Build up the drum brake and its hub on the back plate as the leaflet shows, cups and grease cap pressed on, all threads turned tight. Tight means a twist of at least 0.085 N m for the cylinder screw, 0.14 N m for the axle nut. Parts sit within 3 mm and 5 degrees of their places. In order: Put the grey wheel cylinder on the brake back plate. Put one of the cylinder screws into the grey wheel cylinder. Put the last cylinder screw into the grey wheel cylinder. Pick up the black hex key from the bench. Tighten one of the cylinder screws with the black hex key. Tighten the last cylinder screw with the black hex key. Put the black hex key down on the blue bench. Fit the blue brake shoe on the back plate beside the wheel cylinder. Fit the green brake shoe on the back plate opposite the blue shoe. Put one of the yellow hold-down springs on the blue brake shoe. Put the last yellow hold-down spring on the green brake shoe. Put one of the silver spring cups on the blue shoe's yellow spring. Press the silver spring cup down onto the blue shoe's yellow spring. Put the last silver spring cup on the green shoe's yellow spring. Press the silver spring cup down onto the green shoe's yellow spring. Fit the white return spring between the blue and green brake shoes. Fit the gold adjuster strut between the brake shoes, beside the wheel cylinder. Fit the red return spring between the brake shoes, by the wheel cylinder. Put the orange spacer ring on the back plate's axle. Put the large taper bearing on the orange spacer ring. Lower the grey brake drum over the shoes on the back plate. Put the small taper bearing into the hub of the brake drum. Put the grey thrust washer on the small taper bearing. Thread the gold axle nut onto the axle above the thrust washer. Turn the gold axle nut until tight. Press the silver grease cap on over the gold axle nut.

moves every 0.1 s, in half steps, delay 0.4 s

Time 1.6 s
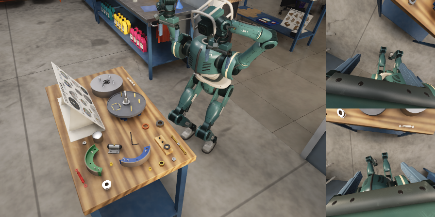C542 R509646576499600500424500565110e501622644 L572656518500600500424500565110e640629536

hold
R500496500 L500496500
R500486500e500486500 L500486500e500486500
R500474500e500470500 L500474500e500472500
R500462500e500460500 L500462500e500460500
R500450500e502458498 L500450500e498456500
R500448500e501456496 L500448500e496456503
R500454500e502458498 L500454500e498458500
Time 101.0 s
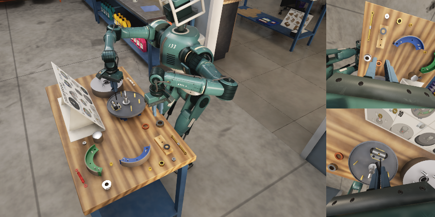C542 R432696512500600500409500541005e425643586 L494687452500600501414500449023e568645448

R500520500502542500500
R502524500500552500500
R502522500500548500500
R500514500500530500500
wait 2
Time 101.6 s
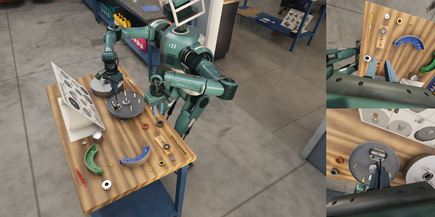C542 R432699512500600501416500555005e425644586 L494687452500600501414500449023e568645448

hold
hold
R500502502
R500504502
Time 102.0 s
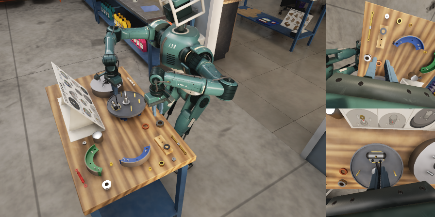C542 R432702511500600501431500573005e425645586 L494687452500600501414500449023e568645448

R500506500
R500506500
R500506500
R500506500
R500504500
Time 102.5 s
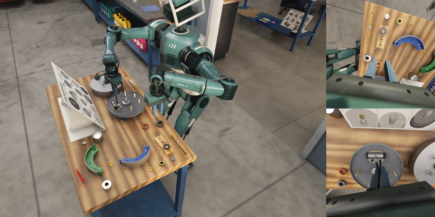C542 R432702512500600500431500572005e425645586 L494687452500600501414500449023e568645448

hold
hold
R500504500500546500500
R502504500500594500500
R502504498500612500500e504486497
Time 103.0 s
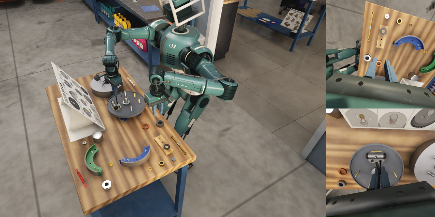C542 R432703512500600500431500572005e425646586 L494687452500600501414500449023e568645448

R500504498502612500500
R500504498502616500500
R500504498500614500500
R500504498500614500500
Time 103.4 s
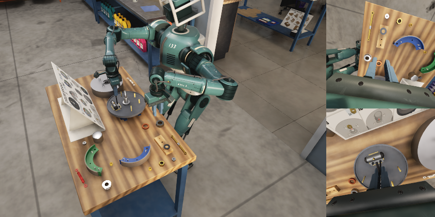C542 R432703511500600500467500595005e425645586 L494687452500600501414500449023e568645448

R500504498500614500500
R498504498502616500500
R498504498502614500500e506484499
R498504500500614502500
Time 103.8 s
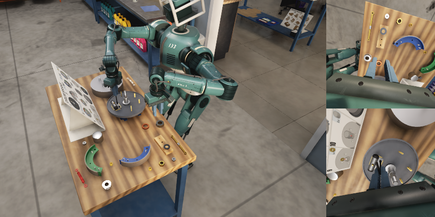C542 R432703511501600500549500587005e426643586 L495687452500600501414500449023e568645448

R498504500500614502500
R498504500502612500500
R498504500502614500500
R498504500502614502500
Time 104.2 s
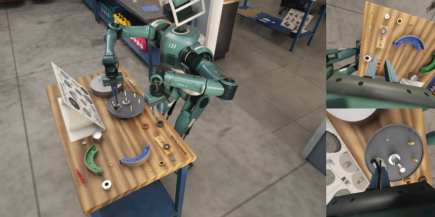C542 R432703511501600499598499521005e426640585 L494687452500600501414500449023e568645448

R498502500500614502500e509478496
R498502502500616500500
R498502502500612500500
R498502502502612500500
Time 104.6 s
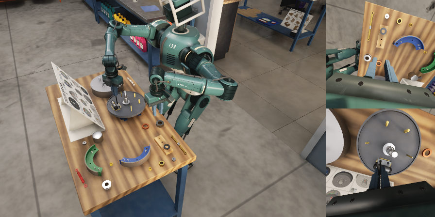C542 R432703511500600499582500442005e427637585 L494687452500600501414500449023e568645448

R498502502502614500500
R498502502502614502500e517474491
R500502502502612502500
R500502502502612502500
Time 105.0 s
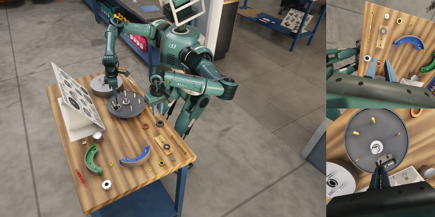C542 R431703511500600499511499401005e429633585 L494687452500600501414500449023e568645448

R500502502502604500500
R498502500500566500500
R498502500500524502500
hold
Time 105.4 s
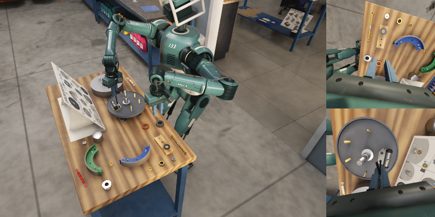C542 R432703512500600500433500426005e432628584 L495687452500600501414500449023e568645448

hold
R498496500500494500500
R498490500500484500500
R498490500500444500500
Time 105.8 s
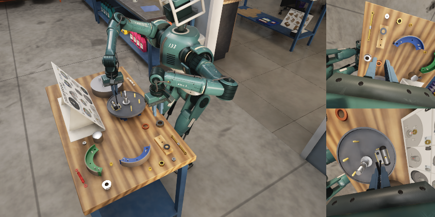C542 R432703512500600500409500458005e434625583 L495687452500600501414500449023e568645448

R498494498500404502500
R500500498500386500500
R500500498500384500500
R500500498498382500500
